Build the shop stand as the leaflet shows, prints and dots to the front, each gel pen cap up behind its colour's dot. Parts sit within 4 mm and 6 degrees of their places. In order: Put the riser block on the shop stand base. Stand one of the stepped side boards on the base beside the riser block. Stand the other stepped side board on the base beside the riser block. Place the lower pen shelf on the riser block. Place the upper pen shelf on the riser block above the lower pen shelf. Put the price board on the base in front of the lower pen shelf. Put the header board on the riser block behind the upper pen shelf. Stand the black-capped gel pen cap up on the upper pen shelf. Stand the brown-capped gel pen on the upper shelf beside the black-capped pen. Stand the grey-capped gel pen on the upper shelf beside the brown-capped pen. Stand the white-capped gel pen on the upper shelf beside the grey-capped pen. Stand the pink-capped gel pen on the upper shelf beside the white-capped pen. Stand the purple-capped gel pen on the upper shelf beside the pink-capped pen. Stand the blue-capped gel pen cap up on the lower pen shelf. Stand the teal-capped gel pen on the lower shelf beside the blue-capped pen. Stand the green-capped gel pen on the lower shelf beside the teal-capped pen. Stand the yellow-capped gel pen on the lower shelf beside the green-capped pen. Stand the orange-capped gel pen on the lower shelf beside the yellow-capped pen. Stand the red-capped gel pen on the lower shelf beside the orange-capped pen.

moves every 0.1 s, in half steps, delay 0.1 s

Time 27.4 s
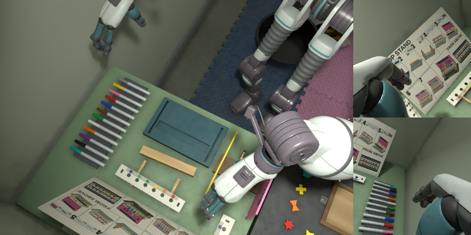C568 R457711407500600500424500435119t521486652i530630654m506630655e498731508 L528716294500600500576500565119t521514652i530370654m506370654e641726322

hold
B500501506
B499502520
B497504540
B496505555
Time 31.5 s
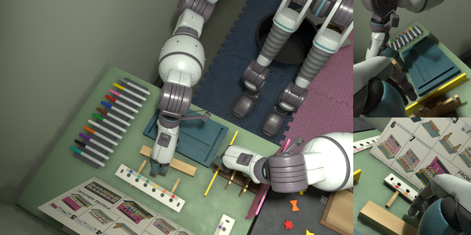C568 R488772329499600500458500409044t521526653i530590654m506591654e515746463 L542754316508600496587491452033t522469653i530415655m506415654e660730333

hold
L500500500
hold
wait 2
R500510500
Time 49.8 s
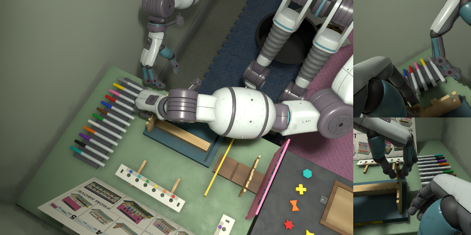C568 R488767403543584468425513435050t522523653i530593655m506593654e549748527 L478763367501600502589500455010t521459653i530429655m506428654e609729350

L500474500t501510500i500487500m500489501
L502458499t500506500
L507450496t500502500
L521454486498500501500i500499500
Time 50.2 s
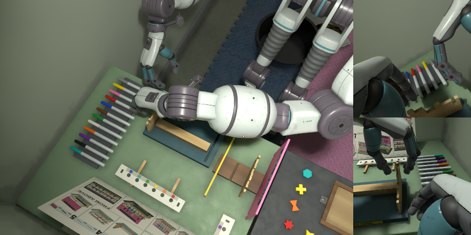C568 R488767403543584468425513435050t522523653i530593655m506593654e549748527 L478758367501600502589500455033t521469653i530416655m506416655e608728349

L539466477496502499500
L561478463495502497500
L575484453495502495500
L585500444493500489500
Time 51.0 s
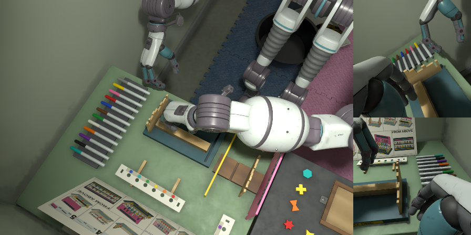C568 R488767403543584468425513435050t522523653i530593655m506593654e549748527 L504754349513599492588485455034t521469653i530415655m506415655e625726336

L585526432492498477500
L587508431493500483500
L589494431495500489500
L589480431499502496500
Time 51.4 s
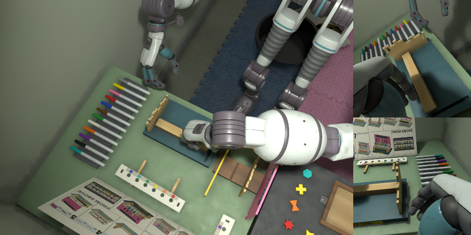C568 R488767403543584468425513435050t522523653i530593655m506593654e549748527 L522758335525596486586471457034t521469653i530415655m506415655e636724330

L589472431
L586464434502504501500
L583462437503504503500
L574470443505504503500
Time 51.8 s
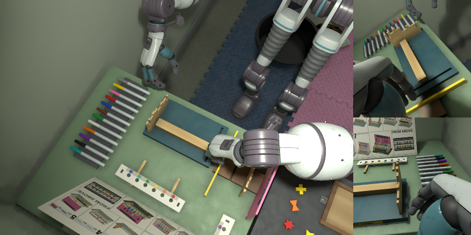C568 R488767403543584468425513435050t522523653i530593655m506593654e549748527 L540752321524596486585472455034t521469653i530415655m506415655e652720324

L564482452
L547508465502502501500
L530526473
L517542485
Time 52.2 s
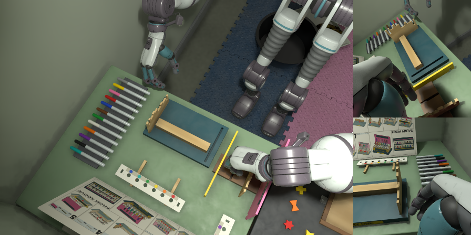C568 R488767403543584468425513435050t522523653i530593655m506593654e549748527 L551750312522597487585475453034t521469653i530415655m506415655e665717321

L507538494
L502528499
hold
hold
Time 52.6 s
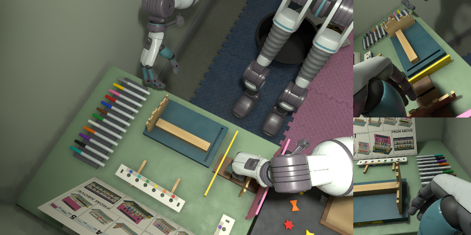C568 R488767403543584468425513435050t522523653i530593655m506593654e549748527 L553757311522597488584475453034t521469653i530415655m506415655e668719323

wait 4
L498500501
hold
hold
hold
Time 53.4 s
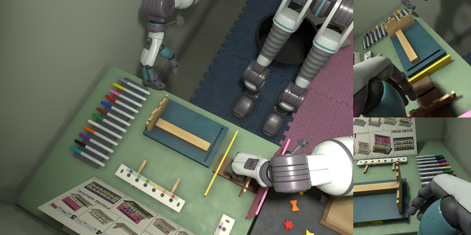C568 R488767403543584468425513435050t522523653i530593655m506593654e549748527 L552757311522597487584474453034t521469653i530415655m506415655e668719323

L500510500t500496500i500504500m499504500
L500520500t500495500i500505500m499505500
L500528500t500495500i500505500m500505500
L500528500t500496500i500505500m500505500
L500524500t500496500i500505500m500505500
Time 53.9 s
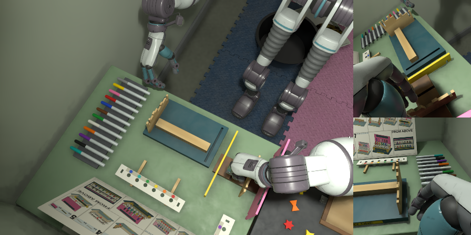C568 R488767403543584468425513435050t522523653i530593655m506593654e549748527 L552759311522597487584474453026t522465653i530419655m505419655e668720323

L500518500t500496500i500506500m500505500
Lt500496500i500506500m500506500
Lt500496500i500506500m500506500
Lt500496500i500506500m500506500
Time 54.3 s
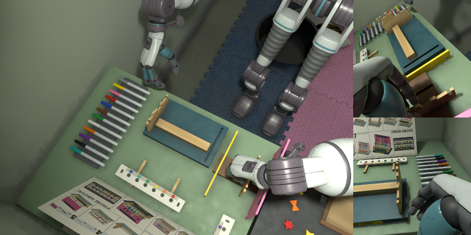C568 R488767403543584468425513435050t522523653i530593655m506593654e549748527 L552764311522597488584474453013t522460653i530426655m506426655e668721324

Lt499496500i500506500m500506500
Lt499496500i500506500m500506500
Lt500497499i500502499m500501499
Lt501492497i500504497m500501498
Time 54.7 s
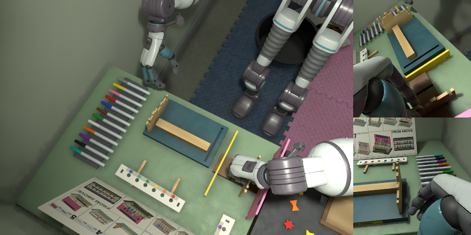C568 R488767403543584468425513435050t522523653i530593655m506593654e549748527 L552763311522597487584475453004t521458654i530433656m505433656e668721324

Lt501487496i500506497m501502498
Lt501489496m501504498
Lt501489497i499508498
Li499508497m500505498
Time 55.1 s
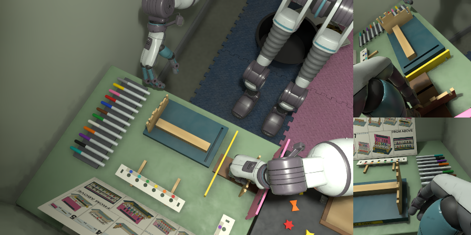C568 R488767403543584468425513435050t522523653i530593655m506593654e549748527 L552764311522597487584475453003t522455653i530432655m506432655e668721324

L500500500
hold
L500492500
L500480500
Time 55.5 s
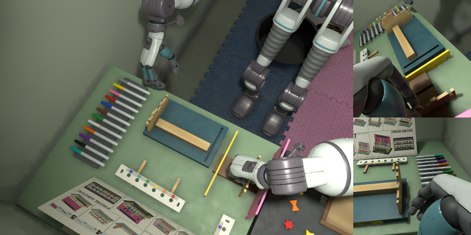C568 R488767403543584468425513435050t522523653i530593655m506593654e549748527 L552763311522597488584475453003t522456653i530433654m506432655e668721324

L498464501502502499500
L495456503
L480450510504504499500
L461450519506506498500
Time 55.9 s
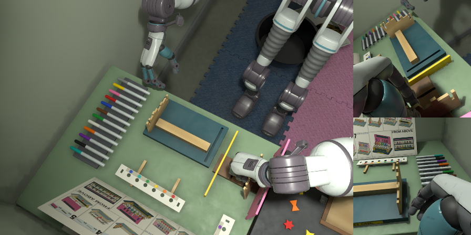C568 R488767403543584468425513435050t522523653i530593655m506593654e549748527 L552756311522597488584475452001t522455653i529433654m506433654e667719323

L445450533509506502500
L434456549510506506500
L431466566507502513500
L435482581502498522500
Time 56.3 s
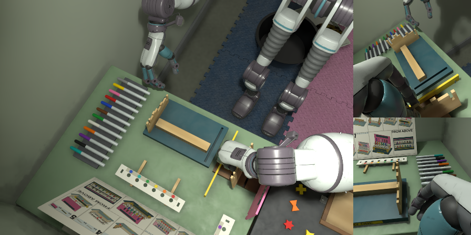C568 R488767403543584468425513435050t522523653i530593655m506593654e549748527 L540747319519598493582480447001t522455653i529433654m506433654e657718322

L448498584499492527500
L461510579497492528500
L469518562497492526500
L477528545497494519500
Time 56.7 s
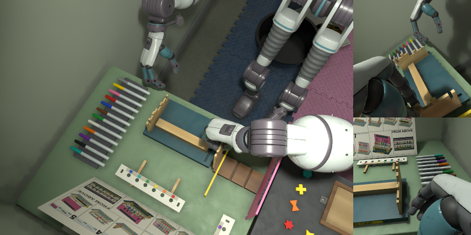C568 R488767403543584468425513435050t522523653i530593655m506593654e549748527 L529746335503600493587494451001t522455653i529433654m506433654e654725328

L485534529499496513500
L492536517
L498530507
L501516502499500502500
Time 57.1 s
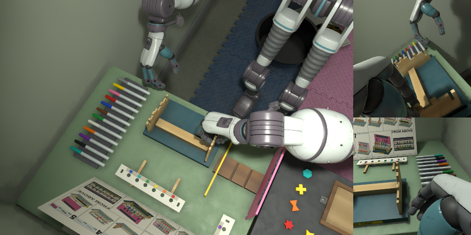C568 R488767403543584468425513435050t522523653i530593655m506593654e549748527 L526753341496600492588500453001t522455653i529433654m506433654e656731334

hold
hold
L501500498502504499500
L501500496503506497500
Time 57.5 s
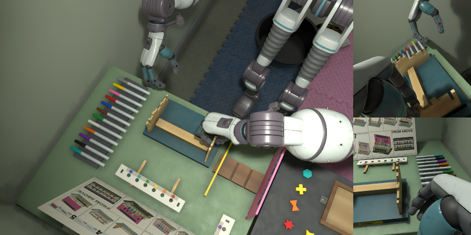C568 R488767403543584468425513435050t522523653i530593655m506593654e549748527 L526754341495599491588501453001t522455653i529433654m506433654e657732335

L501506496503506497500
L499512498
L500514500500502500500
L500510500
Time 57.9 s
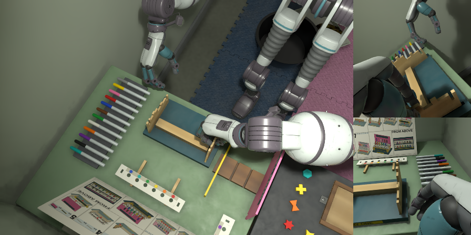C568 R488767403543584468425513435050t522523653i530593655m506593654e549748527 L526755340496600493587500450001t522455653i529433654m506433654e657731334

L500508500
L500506500
L496502501
L495502503
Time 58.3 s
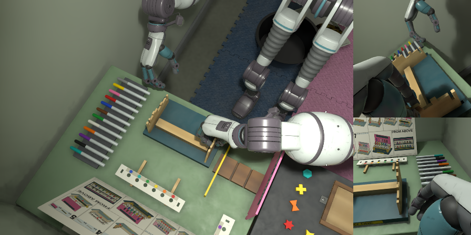C568 R488767403543584468425513435050t522523653i530593655m506593654e549748527 L526757340495600493586500450001t522455653i529433654m506433654e657731335

L493502504
L495502503
L501502502
L508502500
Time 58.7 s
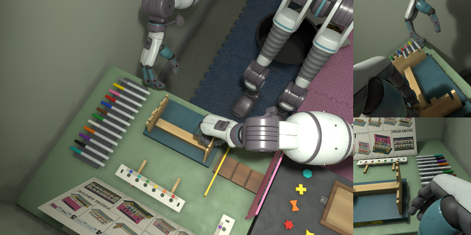C568 R488767403543584468425513435050t522523653i530593655m506593654e549748527 L525758341495600493586500450001t522455653i529433654m506433655e656732335

hold
L504500499
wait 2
L501502502502500499500
L503506503503500497500
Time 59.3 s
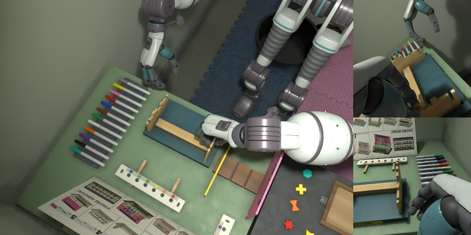C568 R488767403543584468425513435050t522523653i530593655m506593654e549748527 L526758341495600493586501450001t522455653i529433654m506433654e657732335

L503508505505500497500
L501508504507500496500
L498508499509500495500
L496508493509500495500
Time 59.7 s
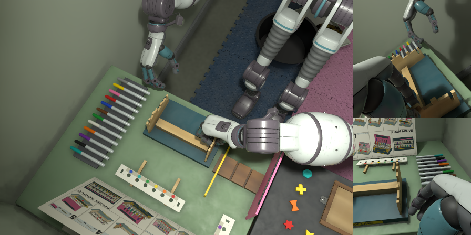C568 R488767403543584468425513435050t522523653i530593655m506593654e549748527 L527759342497600496586500450001t522455653i529433654m506433654e657732335

L495510491509500495500
L495508491509502495500
L496508493
L497506497499500498500
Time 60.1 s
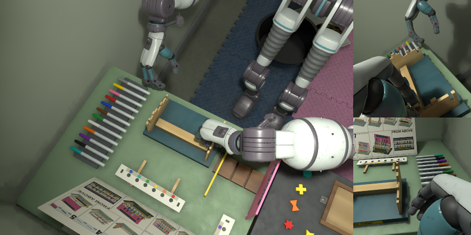C568 R488767403543584468425513435050t522523653i530593655m506593654e549748527 L526761340501600503586501449001t522455653i529433654m506433654e654732335

L500506500
L500504500498500501500
L500504500t502490497i500507498
hold
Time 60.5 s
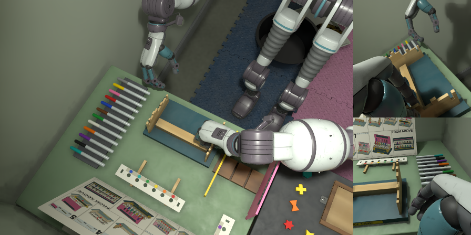C568 R488767403543584468425513435050t522523653i530593655m506593654e549748527 L526762340501600503586500449001t522455653i529433654m506433654e654732335

hold
R487488481502496501500t500499500i500501500m500501500 Lt502492498i500505498m500503499
R472476458503492503500t500496500i500505500m500505500 Lt500497499i500502499m500501499
R458462435503490505500t500492500i500508500m500508500 Lt500501500i500499500m500499500
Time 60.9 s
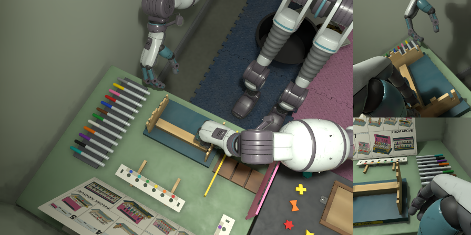C568 R488766402543584469426514434050t522522653i530593655m506593654e548748527 L526763340501600502586500449001t522455653i530433655m506433654e654732335

R453460425505488505500t500492500i500507500m500507500
R453454415506486507500t500495500e400494413 Li500499500m500499500
R453456409505484509500i500502500m500502500e404492405 Lt500501500i500499500m500499500
R459462401505484511500e414488401 Lt500503500i500497500m500497500
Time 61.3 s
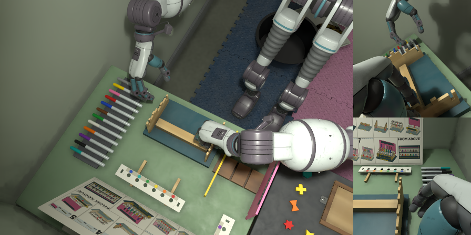C568 R479758387543587475431513428067t521514653i530601655m506601654e529747513 L526763340501600502586500449005t522457653i530431655m506432655e654732335

R465470398506486513500 L500498500t500507500i500492500m500492500
R471476392506488515500 L500486500t500509500i500489500m500489500
R478486392507490517500 L502474499t500510500i500488500m500488500
R487494390505490519500 L500456500499498502500t500511500i500489500m500489500
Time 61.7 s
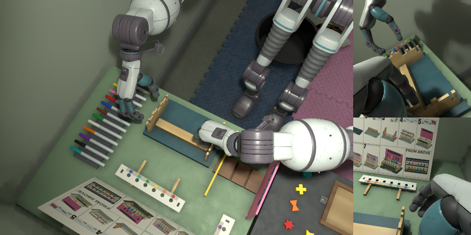C568 R471752367538591484438512422068t521514653i530602655m506602654e512744492 L526762340501600502586500449019t522463653i530424655m506424654e654732335

R495502388506490521500 L500444500497496505500i500492500m500492500
R505512387506492521500 L500444500497492513500t500504500
R511518387506494521500 L500448500495488520500t499500500
R516524390504494524500 L502454501493482527500t500499500
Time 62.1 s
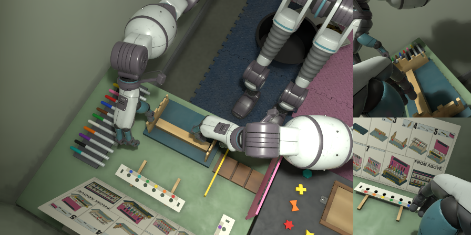C568 R468752348528595490442509419068t521514653i530602655m506602654e505740472 L526753340499600501587501451040t522473653i530413655m506413654e655730333

R521526391504494524500 L502452499491478529500
R521528393504494524500 L504448499491474529500
R520530395504496524500 L508444498493470527500
R518536410503496520500 L515444494496466518500
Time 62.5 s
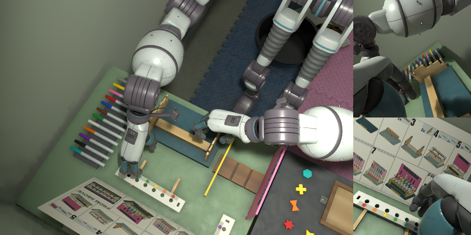C568 R471757323512599497446504416068t521514653i530602655m506602654e505738453 L525742339479598494592517464040t521472653i530412655m506412654e663734337

R516542429502496516500 L519446493502464508500e511522526
R510548452501498512500 L518454491504466501500
R507552471 L517466495505472497500
R505550486499500502500 L515474494505480497500
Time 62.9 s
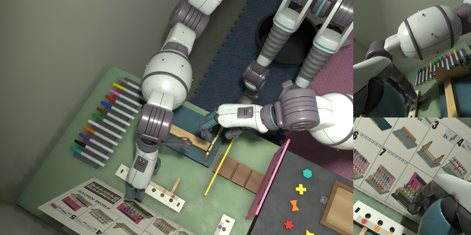C568 R473764308501600500448501415068t522514653i530602655m506602654e508737440 L528731338474596488596525487040t521472653i530412655m506412654e666738342

R505544495 L511480495503486497500
R502528499 L507490496501492498500
hold
hold
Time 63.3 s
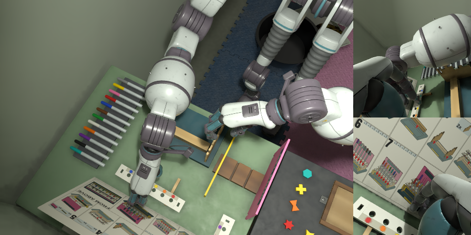C568 R473773306500600500448500415068t522514653i530602655m506602654e511738440 L531727336477597488597523499040t521472653i530412655m506412654e665738342

hold
hold
R502510499501498502500t500504500i500496500m500496500
R502520499t500506500i500495500m500495500
R502528501i500495500m500495500
